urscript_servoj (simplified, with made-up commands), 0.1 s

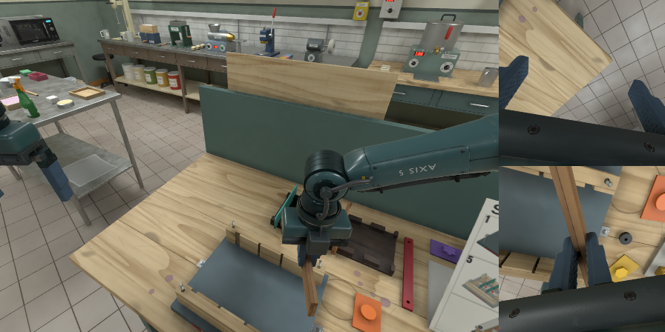R joints 107 31 -120 113 -84 66 80, 397 -115 162, -1 -1 -100, -6 -100 1, 11. L joints 133 68 -125 104 -74 92 -149, 421 371 316, 1 0 -100, 0 100 0, 110. Torso joints 509. Base. Head 0 36. Camera 117 0 592, 81 0 -59, 0 -100 0
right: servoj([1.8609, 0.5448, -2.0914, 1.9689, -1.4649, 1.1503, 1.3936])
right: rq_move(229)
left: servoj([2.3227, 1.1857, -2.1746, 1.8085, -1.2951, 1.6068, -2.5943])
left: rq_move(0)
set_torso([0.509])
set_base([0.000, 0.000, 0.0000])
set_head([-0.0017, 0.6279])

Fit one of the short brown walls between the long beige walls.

right: servoj([1.8737, 0.5110, -2.1147, 2.0360, -1.4868, 1.1131, 1.7862])
right: rq_move(255)
left: servoj([2.3226, 1.1865, -2.1748, 1.8095, -1.2958, 1.6060, -2.5938])
set_base([0.000, 0.000, -0.0001])
